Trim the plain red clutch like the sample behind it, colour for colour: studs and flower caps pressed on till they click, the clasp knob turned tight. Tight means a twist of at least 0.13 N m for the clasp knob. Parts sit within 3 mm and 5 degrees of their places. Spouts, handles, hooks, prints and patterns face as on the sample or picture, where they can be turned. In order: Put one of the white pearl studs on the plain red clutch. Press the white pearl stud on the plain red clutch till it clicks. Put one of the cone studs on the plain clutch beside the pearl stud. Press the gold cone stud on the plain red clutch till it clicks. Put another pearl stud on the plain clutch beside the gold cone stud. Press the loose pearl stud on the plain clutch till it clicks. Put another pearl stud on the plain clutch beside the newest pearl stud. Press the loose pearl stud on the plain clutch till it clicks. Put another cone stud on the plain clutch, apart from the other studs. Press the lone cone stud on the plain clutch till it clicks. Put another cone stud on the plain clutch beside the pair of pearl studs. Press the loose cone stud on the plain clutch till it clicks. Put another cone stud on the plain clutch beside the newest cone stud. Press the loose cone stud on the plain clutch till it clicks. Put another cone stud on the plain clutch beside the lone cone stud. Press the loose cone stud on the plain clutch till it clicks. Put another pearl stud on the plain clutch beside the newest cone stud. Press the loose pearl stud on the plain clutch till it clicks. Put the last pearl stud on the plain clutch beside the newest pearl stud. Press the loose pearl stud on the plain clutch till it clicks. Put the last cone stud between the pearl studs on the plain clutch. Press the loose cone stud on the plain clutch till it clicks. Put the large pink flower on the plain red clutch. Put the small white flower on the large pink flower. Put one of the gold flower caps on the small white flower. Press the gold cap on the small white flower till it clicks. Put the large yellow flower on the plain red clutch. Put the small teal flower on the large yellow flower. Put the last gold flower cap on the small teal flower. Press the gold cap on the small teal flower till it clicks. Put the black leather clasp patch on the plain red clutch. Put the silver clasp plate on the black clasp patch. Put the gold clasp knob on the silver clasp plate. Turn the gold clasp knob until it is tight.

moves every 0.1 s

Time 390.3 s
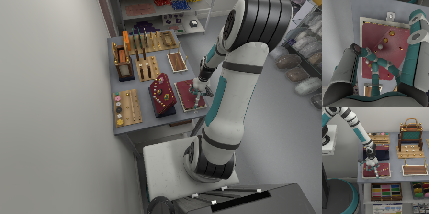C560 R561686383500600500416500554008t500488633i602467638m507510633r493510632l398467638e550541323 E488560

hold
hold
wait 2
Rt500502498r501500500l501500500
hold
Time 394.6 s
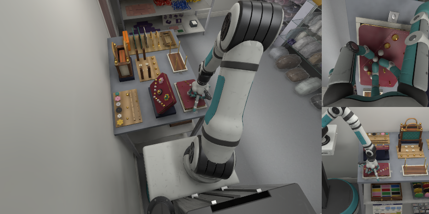C560 R561693383500600500416500554019t500482633i610464632m510514632r490514632l387463629e551545327 E488560

R500492499
R501492499
hold
hold
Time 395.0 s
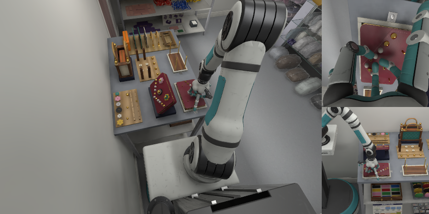C560 R561690383500600500416500554019t500482633i611464631m510514632r490514632l387463629e551543326 E488560

R500499500
Rt500504500i501500499m498497500r502497500
R500499499t500505500m497496500r503496500
Rt500505500r503496500
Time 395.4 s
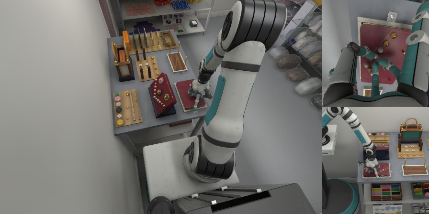C560 R561690383500600500416500554014t500485633i611464631m509512633r491512633l387463629e551544326 E488560

Rt500505500m497496500r503496500
Rt500505500m497496500r503496500
Rt500505500m497496500r503496500
Rt500505500m496496500r504495500
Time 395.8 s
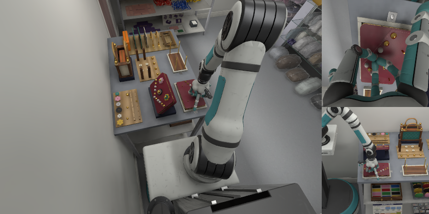C560 R561690383500600500416500554003t500492633i610464632m507507633r493508634l387463629e551543326 E488560

Rt500504499m495495501r505495501
Rt500506496i502499498m495495495r505495495l502501502
Rt500509492i497501503m492493491r507492491l506502505
R500501499t500505496i491503507m495496495r505496494
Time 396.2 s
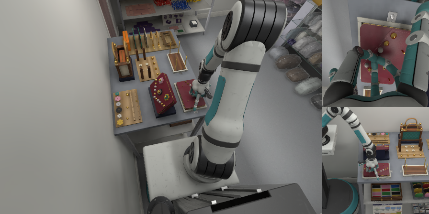C560 R561690383500600500416500554000t500495633i610464632m506505634r494505634l389464631e551544326 E488560

R500504499t500503498i493502506m496498497r504498497l506502505
R500507499i498501502m496498498l506502505
R501508499t500502498i503499497m496499498r503498497l506502504
R501511498t500504498i505499496m495498498r504497497l504501503
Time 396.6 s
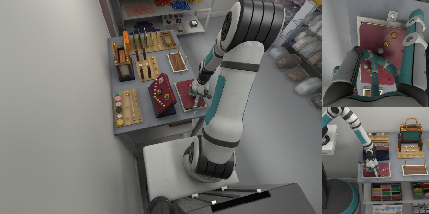C560 R561691383500600500416500554000t500494632i603467638m506505633r494505633l397466637e551544327 E488560

R501513498i504499496m495497498r505497497l499500500
R501516498i501500499l497499498
R501519498i501500499l497499498
R501520498l498499498
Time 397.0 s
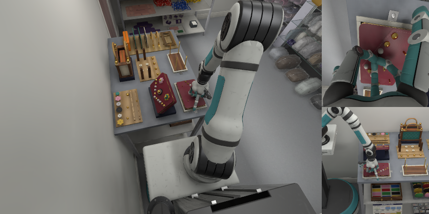C560 R561692384500600501416500554000t500495630i605466635m507505631r494505631l396466636e551545329 E488560

Ri501499499l498499498
hold
hold
R501512498t500502501i501500499m496498501r504498500l498500499
R501504498t500496502i503499497m499503501r501503501l497499497
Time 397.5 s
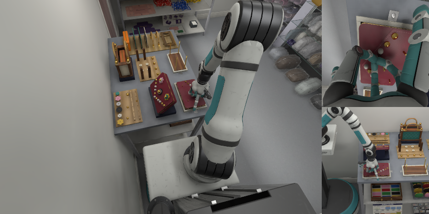C560 R561692384500600501416500554000t500495630i606465634m506505631r494505631l393465634e551545328 E488560

R501497498t500489502i506498496m503508501r497508501l495499496
R500489498t500496502m500503501r500503501l495498496
R497476499500499500500t500496502m501504501r499503501
R491467499500498500500t500495501i502499498m502504501r498504501
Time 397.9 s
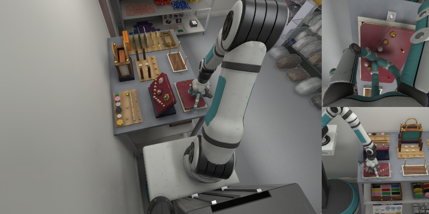C560 R560687383500600500416500554008t500488632i612464630m508509632r492510633l388463630e550542323 E488560

R480461499500496500500i501500499m503505500r497504500l499500499
R469459499500495500500
R461461499500495501500
R457465498500495501500
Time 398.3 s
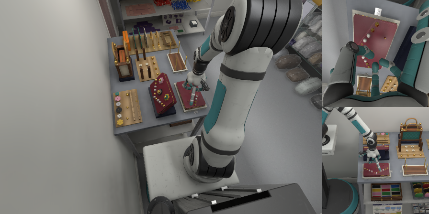C560 R548671383500600500413500548019t500483633i612464629m510514632r490514633l389464630e544534312 E488560

R454469496500495500500
R452472495500495500500
R450476494500495501500
R450479494499494501500
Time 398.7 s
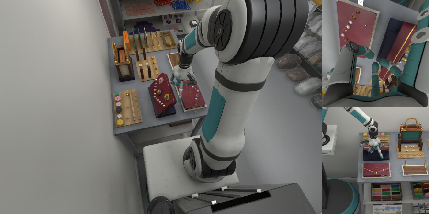C560 R527659381501600501409500542019t500482633i613464629m511514632r490514633l389464630e537530303 E488560

R448483493499494501500
R447487493500495501500
R446491493500495501500
R446496493500495501500
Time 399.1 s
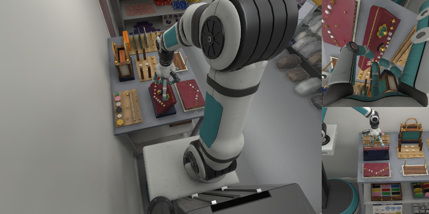C560 R504653378501600500406501534019t500482633i613464629m511514632r490514633l389464630e532530301 E488560

R446502494500495501500
R447508494500495501500
R449516496500495501500
R453523497500495501500
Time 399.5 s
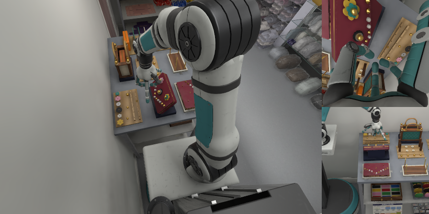C560 R481656376501600500404501527019t500482633i613464629m511514632r490514633l389464630e522533305 E488560

R458532498500495501500
R464539500500495501500
R472546501500495501500
R480549501500495501500
